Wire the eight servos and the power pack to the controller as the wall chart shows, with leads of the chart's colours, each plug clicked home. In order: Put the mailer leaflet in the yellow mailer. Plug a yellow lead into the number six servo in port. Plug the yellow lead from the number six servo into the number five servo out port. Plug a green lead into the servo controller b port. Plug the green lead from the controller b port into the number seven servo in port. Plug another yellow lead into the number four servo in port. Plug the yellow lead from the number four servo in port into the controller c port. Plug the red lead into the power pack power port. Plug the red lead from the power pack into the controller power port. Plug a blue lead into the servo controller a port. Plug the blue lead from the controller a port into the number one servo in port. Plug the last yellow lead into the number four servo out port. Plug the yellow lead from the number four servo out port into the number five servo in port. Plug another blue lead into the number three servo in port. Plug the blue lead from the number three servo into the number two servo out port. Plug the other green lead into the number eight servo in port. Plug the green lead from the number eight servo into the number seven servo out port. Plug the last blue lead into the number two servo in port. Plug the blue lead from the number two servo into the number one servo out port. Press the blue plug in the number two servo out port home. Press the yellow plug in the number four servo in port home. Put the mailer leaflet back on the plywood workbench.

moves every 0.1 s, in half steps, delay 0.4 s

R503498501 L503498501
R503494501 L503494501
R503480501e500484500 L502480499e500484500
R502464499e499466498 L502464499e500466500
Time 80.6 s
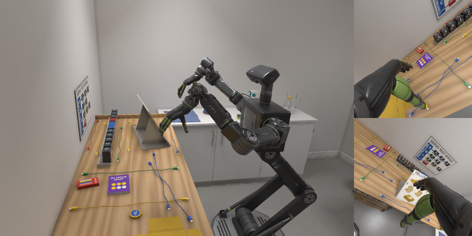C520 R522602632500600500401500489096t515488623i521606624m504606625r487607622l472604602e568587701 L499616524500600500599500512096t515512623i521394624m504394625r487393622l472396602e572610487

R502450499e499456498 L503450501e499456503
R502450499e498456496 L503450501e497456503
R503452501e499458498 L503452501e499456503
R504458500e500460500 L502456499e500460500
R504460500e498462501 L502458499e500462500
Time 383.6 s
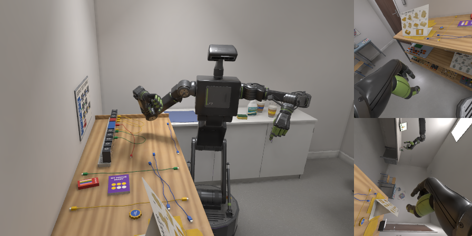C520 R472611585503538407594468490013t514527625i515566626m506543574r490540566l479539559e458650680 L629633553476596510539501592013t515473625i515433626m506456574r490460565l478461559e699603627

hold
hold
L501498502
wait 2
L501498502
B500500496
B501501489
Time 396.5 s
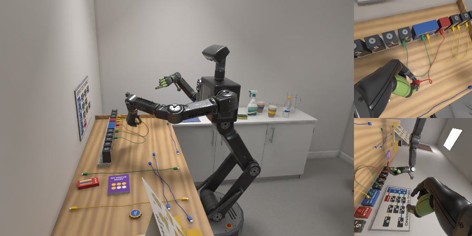C520 R466613718412535468523472407013t514527625i515566626m506543574r490540566l479539559e553650761 L441652639554562557574433503002t517467624i516445626m506455563r490457556l478458551e501612573

R489520439517472518500e459486506
R490518441519474518500 Le499490498
R493516442519474518500 L504496498
R494516443519474518500
R494514445522474519500
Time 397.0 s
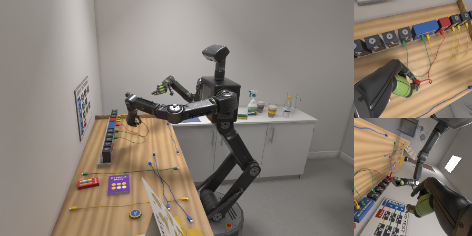C520 R461620700417527451549492413013t514527625i515566626m506543574r490540566l479539559e543649761 L441652639554562557574433503002t517467624i516445626m506455563r490457556l478458551e501612573

R493512446522474519500
R493512448522474519500
R497510451521474517500
R498508453522476519500
R497506455522476519500
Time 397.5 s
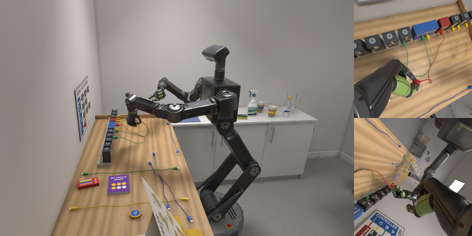C520 R459624684426525437567518428013t514527625i515566626m506543574r490540566l479539559e529644761 L441652639554562557574433503002t517467624i516445626m506455563r490457556l478458551e500611573

R497506455522476519500
R497508455522476519500
R493516457523478516500
R490522459525478515500
R487532462526478512500
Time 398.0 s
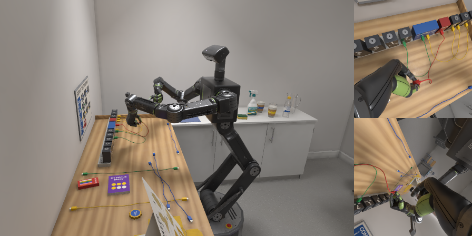C520 R457627670438527427576543451013t514527625i515566626m506543574r490540566l479539559e514641755 L441652639554562557574433503002t517467624i516445626m506455563r490457556l478458551e500611573

R484538466527478510500
R481542465528480507500
R479540464528482507500
R478538462520486506500
R478534462515490504500
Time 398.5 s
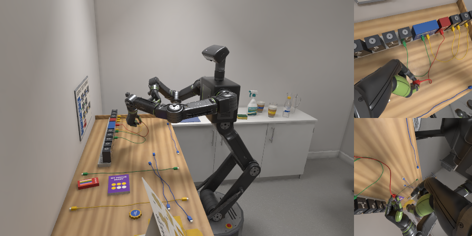C520 R454635659450537422577561480013t514527625i515566626m506543574r490540566l479539559e501638744 L441652639554562557574433503002t517467624i516445626m506455563r490457556l478458551e500611573

R481526469508494503500
R488516479
R495506489501500502500
hold
hold
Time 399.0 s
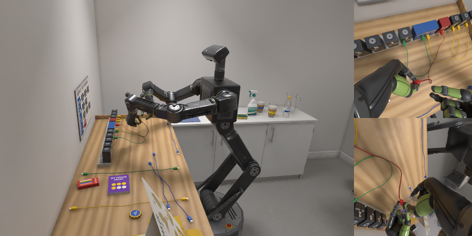C520 R448646649459549423575567503013t514527625i515566626m506543574r490540566l479539559e493637732 L441652639554562557574433503002t517467624i516445626m506455563r490457556l478458551e500611573

hold
hold
hold
hold
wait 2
R505496497
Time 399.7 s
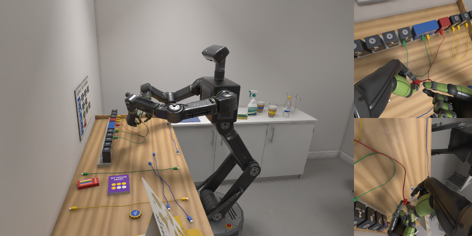C520 R447648647459549424574567503013t514527625i515566626m506543574r490540566l479539559e493638731 L441652639554562557574433503002t517467624i516445626m506455563r490457556l478458551e500611573

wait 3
R501498497499502498500
R500498496499504498500
R498500492497506499500
R498502490497506499500
R495506489
R492508488500502500500
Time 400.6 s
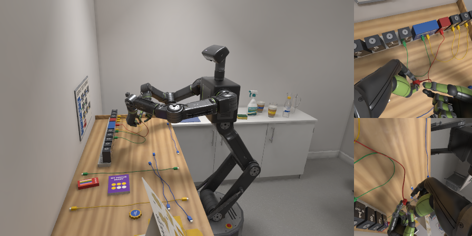C520 R447648647458550424575566502013t514527625i515566626m506543574r490540566l479539559e493638731 L441652639554562557574433503002t517467624i516445626m506455563r490457556l478458551e500611573

R492508488
R493506490
R495504494
R498502496
hold
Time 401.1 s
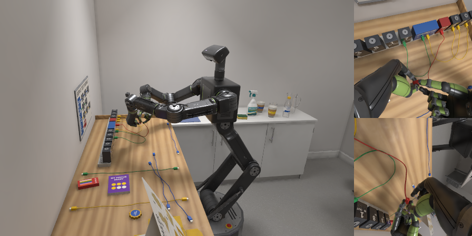C520 R445650644456549425575566499013t514527625i515566626m506543574r490540566l479539559e492639729 L441652639554562557574433503002t517467624i516445626m506455563r490457556l478458551e500611573

hold
Rt501507500i500495500
hold
Ri500494500
Rt500506500i501494500
Ri501494500
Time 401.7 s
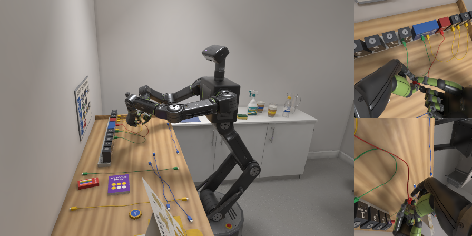C520 R444651643456549425575566499013t514527625i515566626m506543574r490540566l479539559e492639728 L441652639554562557574433503002t517467624i516445626m506455563r490457556l478458551e500611573

Rt500502499i500497499
Rt501510496i502489496m500500499r500500499l500500499 Lt502488497
Rt502520492i503480491m500500497r500500497l500500497
Rt503526489i505475488
Rm500500497r500500497
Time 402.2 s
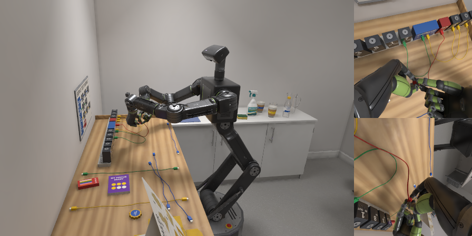C520 R444651643456549425575566499003t515534625i516560627m506543574r490540566l479539559e492639728 L441652639554562557574433503002t517467624i516445626m506455563r490457556l478458551e500611573

Ri505476489m500500497r500500497l501501498
Rm500500497l501501498
Rm500500497r500500497l501501498
Rm500500497r500500497l500500498 Lt501490497i502509497
Lt500497499i500503499
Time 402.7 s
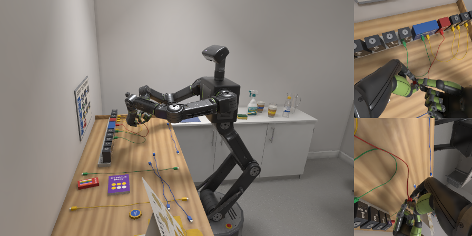C520 R444651643456549425575566499001t515535624i516558625m506544570r490540562l479539556e492639728 L441652639554562557574433503002t518467625i516446626m506455563r490457556l478458551e500611573

Rm500500497r500501497l500500498 Lt500501500i500499500
Lt500503500i499497500
Rm500500497l500501498 Lt500505500i499495500
Lt499504499i499492499m500501505r500500503l500501504
Rm500501498r499501499l500501499 Lt498500500i499494500m500501504r500501504l500501503
Lt498497500m500501508r500502507l501502506
L503498497m500500504r500501504l500501503
Rr500502499 L501496493i500501500m500499504r500499503l500500503
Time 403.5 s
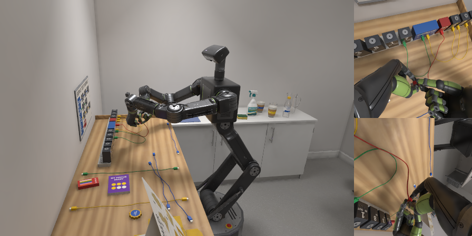C520 R444651643456549425575566499001t515535624i516558625m506544565r491541557l479540552e492639728 L441652639554562557574433503007t517470625i516443626m506455563r490457556l478458551e500611573

L499492487m500500502r500500502l500500502
L492484473m500500502r500500502
L485478458m500500502
L479468441m500500502r500501501l501500501
L475462428r500501501
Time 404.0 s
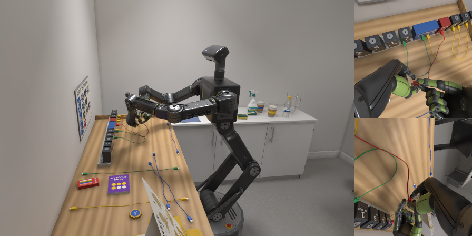C520 R444651643456549425575566499001t515535624i516558625m506545563r490542556l478541551e492639728 L441652638554562557574433503009t515470625i515436626m507456570r490459563l478460557e500611572

L483456415499502503500
L496456409495506504500r500500501
L516456407494510507500
L534460407493512510500
L543460407494514511500
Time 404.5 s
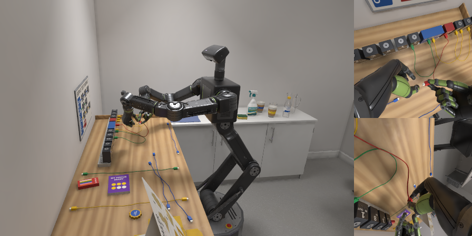C520 R444651643456549425575566499001t515535624i516558625m506545563r490543555l478542551e492639728 L435645624554562557574433503008t515469625i515437626m507456574r490460565l479460559e501605570

L547460407492514512500e538482425
L554462411492516510500l500501501e546482428
L557462414492514510500e549484431
L561462419491514513500
L567462421491512513500
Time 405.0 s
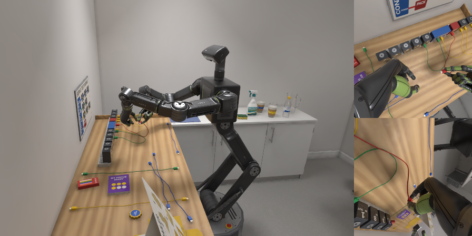C520 R444651643456549425575566499001t515535624i516558625m506545563r490543555l478542551e492639728 L440635601553569550579439499008t515469625i515437626m507456574r490460566l479460559e506602556

L569464422491512513500
L570464423490512511500
L574464426490510511500
L577464429491510513500
L582466434489510514500
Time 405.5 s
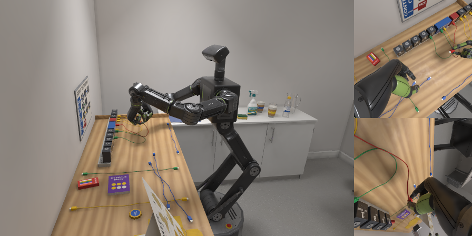C520 R444651643456549425575566499001t515535624i516558625m506545563r490543555l478542551e492639728 L457625576549579536586449494008t515469625i515437626m507456574r490460566l479461560e525598532

L584466439486508513500e583488461
L588468444486508513500e592486466
R501498502 L589468445487508515500
L582472449488506512500
L568474457490506511500
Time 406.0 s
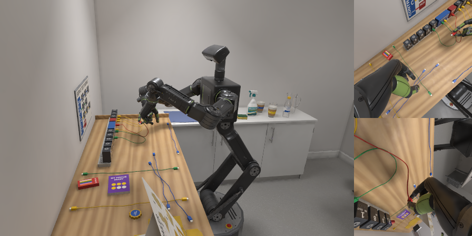C520 R444651643456549425575566499001t515535624i516558625m506545563r490543555l478542551e492639728 L477617556541588523591460490008t515469625i515437626m507456574r490460566l479461560e547596519

L548482471493504508500
L530488484495502504500
L514494496
L504496500
hold
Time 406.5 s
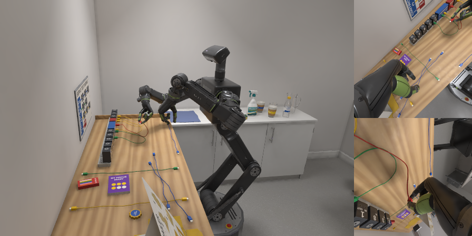C520 R444650643456549425575566499001t515535624i516558625m506545563r490543555l478542551e492639728 L497611542531594512595470489008t515469625i515437626m507456574r490460566l479461560e566595514

hold
hold
hold
L503498505
hold
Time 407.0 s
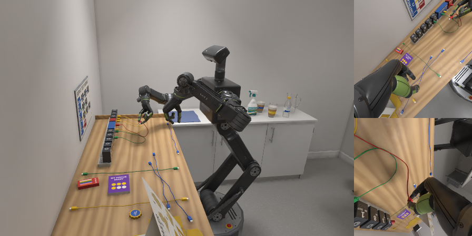C520 R444651643456549425575566499001t515535624i516558625m506545563r490543555l478542551e492639728 L500609540530595509595471488008t515469625i515437626m507456574r490460566l479461560e571595514

L503496505
L502496504
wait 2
R500500504498504496500
R499502507499508494500
R494506511499512487500
R490508516496518482500
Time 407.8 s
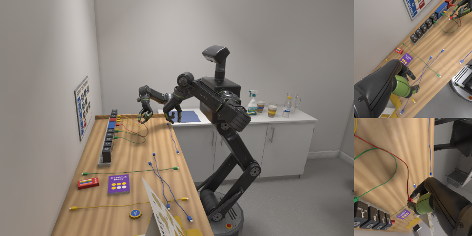C520 R444651643456549425575566499001t515535624i516558625m506545563r490543555l478542551e492639728 L500609540530595509595471488008t515469625i515437626m507456574r490460566l479461560e570595514

R487512519494524478500
R486514522494526477500
R486514522491528476500
R486514522491528476500
R484516523489528476500
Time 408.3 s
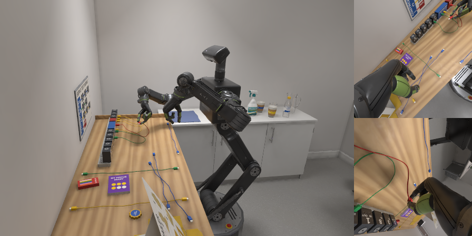C520 R441653646453553430582555487001t515535624i516558625m506545563r490543555l478542551e493640728 L500609540530595509595471488008t515469625i515437626m507456574r490460566l479461560e570595514

R484516523487530477500
R480514529489532481500
R476514533491532485500
R469512538491534486500
R464512541492536488500
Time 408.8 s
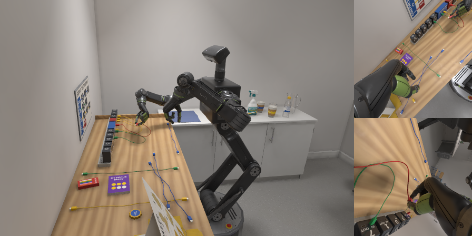C520 R437658651449558437586535463001t515535624i516558625m506545563r490543555l478542551e495643730 L500609540530595509595471488008t515469625i515437626m507456574r490460566l479461560e570595514

R461512544493536490500
R460512547494536492500
R461512549494538492500
R462512551492538493500
R462512551492538493500
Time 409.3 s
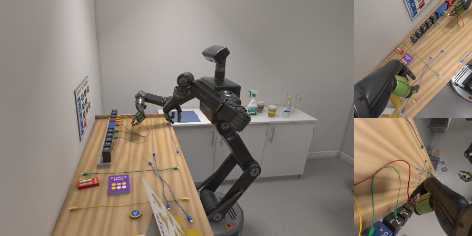C520 R428662661440561449574519435001t515535624i516558625m506545563r490543555l478542551e499646734 L500609540530595509595471488008t515469625i515437626m507456574r490460566l479461560e570595514

R463514553491536491500
R464516550492536493500
R465522547493534494500e510498507
R468530537494526496500
R472534526497518497500
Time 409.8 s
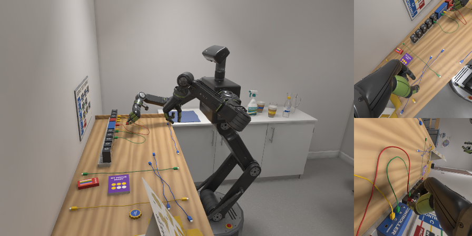C520 R417666675431564468548508413001t515535624i516558625m506545563r490543555l478542551e503647737 L500609540530595509595471488008t515469625i515437626m507456574r490460566l479461560e570595514

R481532511498512496500
R488520503
R496510500
hold
hold
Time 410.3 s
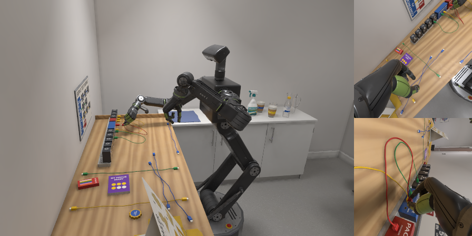C520 R408674685428567481527501404001t515535624i516558625m506545563r490543555l478542551e505648738 L500609540530595509595471488008t515469625i515437626m507456574r490460566l479461560e571595514

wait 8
R502498504
R500498504
hold
hold
R503498501
hold
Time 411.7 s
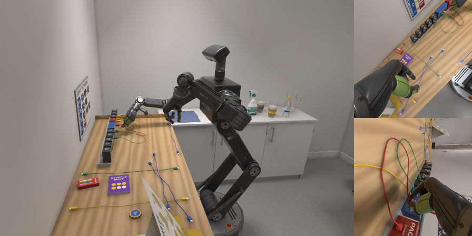C520 R407676685428567482525501403001t515535624i516558625m506545563r490543555l478542551e504648736 L500609540530595509595471488008t515469625i515437626m507456574r490460566l479461560e571595514

R501500502
R496502500
R490504498
R486508498499502498500
R484508499
R484506499
R485502500
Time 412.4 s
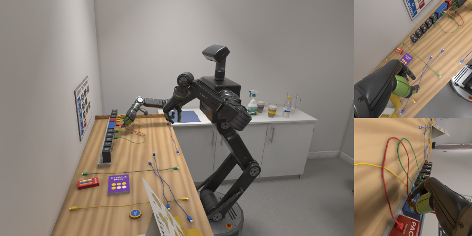C520 R406677685428567482525501403001t515535624i516558625m506545563r490543555l478542551e503648735 L500609540530595509595471488008t515469625i515437626m507456574r490460566l479461560e571595514

R488500499
R493498499
R496500502
R499498503
hold
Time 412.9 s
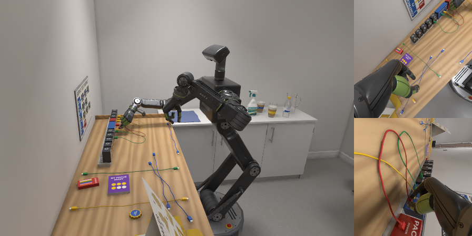C520 R401679685429568482524500403001t515535624i516558625m506545563r490543555l478542551e500647732 L500609540530595509595471488008t515469625i515437626m507456574r490460566l479461560e571595514

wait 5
R503498501499500498500t504525490
R504500500
hold
R504498498
R502498499
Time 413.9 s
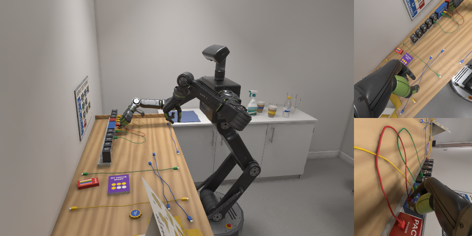C520 R400679684429568482524500403001t515535624i516558625m506545563r490543555l478542551e499646730 L500609540530595509595471488008t515469625i515437626m507456574r490460566l479461560e571595514

hold
hold
hold
hold
hold
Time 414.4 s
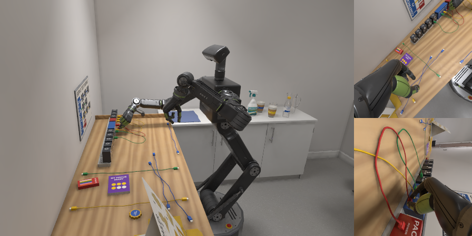C520 R400679684429569482524500403001t516535624i516558625m506545563r490543555l478542551e499646730 L500609540530595509595471488008t515469625i515437626m507456574r490460566l479461560e571595514

R501498502
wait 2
R498496501
R496496500
R494496501
R494498501
R492500502
R490500502
R486500504
